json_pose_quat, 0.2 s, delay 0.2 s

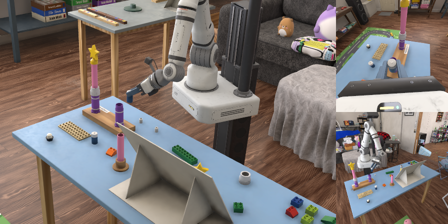R 457 95 199, 56 -61 -57, -75 -67 -2, 25. Camera 1112 1711 1035, -40 -79 -47, -90 44 5
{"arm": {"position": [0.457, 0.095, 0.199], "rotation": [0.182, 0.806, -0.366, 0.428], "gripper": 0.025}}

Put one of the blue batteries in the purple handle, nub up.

{"arm": {"position": [0.480, 0.067, 0.187], "rotation": [0.182, 0.806, -0.365, 0.429], "gripper": 0.019}}
